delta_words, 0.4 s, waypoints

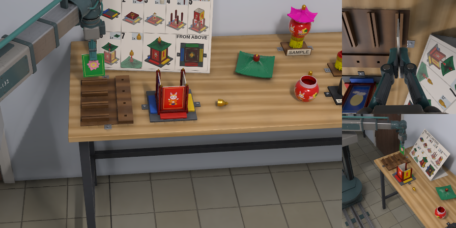R -230 1157 1607, 0 100 0, -17 0 98, 1. Base. Camera 1284, 2 66 75, 100 -3 0

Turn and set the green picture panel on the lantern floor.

R right 22 up 98 near 6 ccw 43 close 1 B500500500
